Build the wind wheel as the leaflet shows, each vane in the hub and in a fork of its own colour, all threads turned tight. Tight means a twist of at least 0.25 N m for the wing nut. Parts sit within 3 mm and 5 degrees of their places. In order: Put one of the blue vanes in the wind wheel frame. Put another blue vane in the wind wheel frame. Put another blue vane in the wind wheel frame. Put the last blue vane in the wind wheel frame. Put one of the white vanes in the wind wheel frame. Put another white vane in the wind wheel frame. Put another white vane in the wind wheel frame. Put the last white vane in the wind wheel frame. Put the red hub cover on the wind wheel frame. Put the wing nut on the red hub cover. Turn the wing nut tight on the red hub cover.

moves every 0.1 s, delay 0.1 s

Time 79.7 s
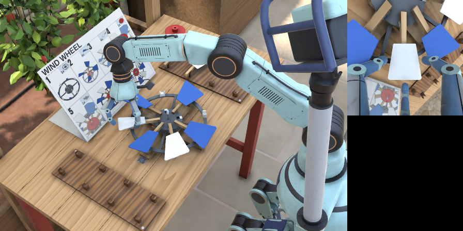C549 R456765479505594466466470411084t500448647i543524647m458524647e535694476

R501465515500502500500t500502500
R507467521502507499500t500503500
R516475529504516497500
R526485536506524496500
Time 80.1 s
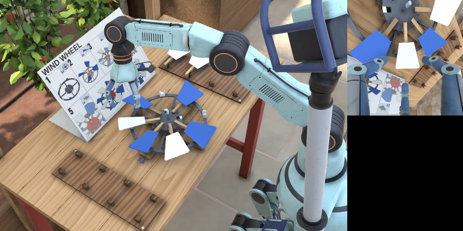C549 R459750489503595469454474415082t500451647i543524647m458524647e539690479

R534495541507531495500
R539501543508536495500
R540503544508537497500
R540503544507537498500
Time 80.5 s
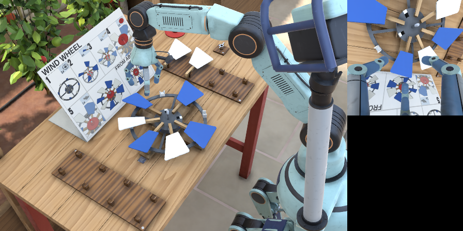C549 R474750509495598480416485448082t500451647i543524647m458524647e554676481

R541503545507538499500
R540504544506537500500
R540504544505537501500
R540504544504537503500
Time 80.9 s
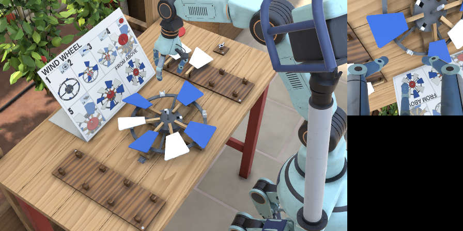C549 R492751529487599494401487501082t500451647i543524647m458524647e567667482

R540504544503538504500
R540504544503538505500
R539505543502537506500
R539509544501536508500
